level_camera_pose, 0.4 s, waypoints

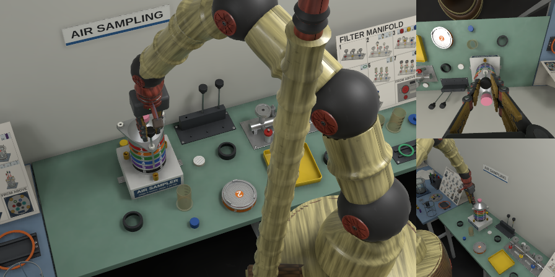R -150 1202 985, -7 98 16, -94 -1 -35, 26. Base. Camera 1500, 0 78 62, 100 -1 0
R462800496493598516406499465026 B500500500

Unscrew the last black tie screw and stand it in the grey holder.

R464762499494598516406500465018
